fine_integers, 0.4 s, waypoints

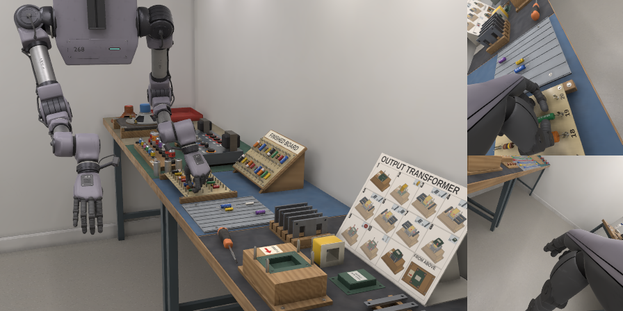R 621 -38 901, 0 -1 -100, 100 0 0, 96, tips 15 -12 123, 26 105 124, 5 106 125, -16 106 122, -40 102 103. L 210 312 833, -25 -6 -97, -88 -41 25, 5, tips 15 -33 108, 22 -61 110, 5 -45 63, -12 -43 56, -28 -40 50. Base. Camera 2176 -24 1516, -94 23 -27, 24 97 1
62066,-3827,90076,22154,22142,-104,9600,1503,-1206,12306,2592,10542,12444,500,10633,12532,-1610,10618,12174,-3972,10202,10319,20975,31152,83250,24772,-15846,-2694,516,1516,-3287,10817,2214,-6100,10962,500,-4505,6261,-1175,-4256,5564,-2775,-4013,5049,0,0,0

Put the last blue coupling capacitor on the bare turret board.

62067,-3819,90088,22154,22142,-103,9600,1499,-1201,12307,2591,10539,12445,500,10631,12533,-1610,10615,12175,-3972,10200,10320,22681,32397,85866,25685,-15139,-2389,409,1515,-3297,10816,2216,-6017,10969,500,-4289,7143,-1167,-4098,6285,-2707,-3692,5721,-22,-1,-1
